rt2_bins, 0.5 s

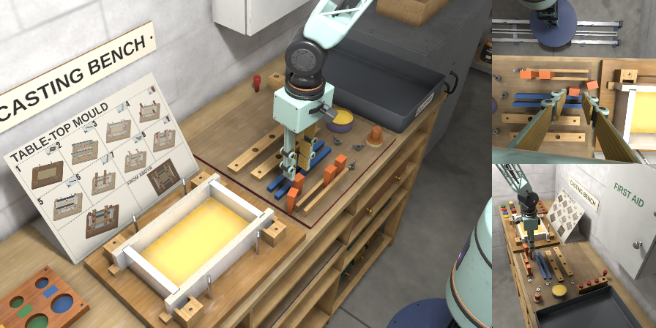R 564 220 124, 0 0 -100, 12 99 0, 43. Camera 85 977 996, 47 -54 -70, -76 -65 0

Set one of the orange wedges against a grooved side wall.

0 129 128 109 128 128 128 193
